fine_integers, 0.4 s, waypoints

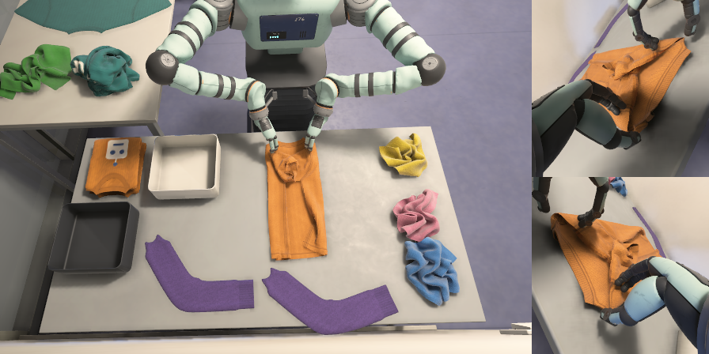R 435 -71 794, 6 3 -100, 92 38 7, 39, tips 13 14 104, 18 65 105, 3 65 105. L 430 73 793, 6 -2 -100, -93 37 -6, 40, tips 13 -13 104, 18 -65 106, 3 -65 105. Base. Camera 1036 -71 1797, -42 -2 -91, 2 100 -3
43455,-7118,79400,17266,25767,879,3901,1280,1361,10429,1799,6523,10504,316,6521,10512,43012,7326,79315,-17407,25712,-825,3952,1311,-1294,10426,1790,-6504,10561,317,-6508,10548,0,0,0

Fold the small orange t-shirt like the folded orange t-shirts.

43493,-7126,77552,17211,25659,1097,3870,1287,1339,10430,1801,6470,10501,329,6538,10514,43001,7275,77439,-17365,25654,-1102,3922,1301,-1318,10426,1797,-6556,10558,313,-6537,10550,-15,-3,0
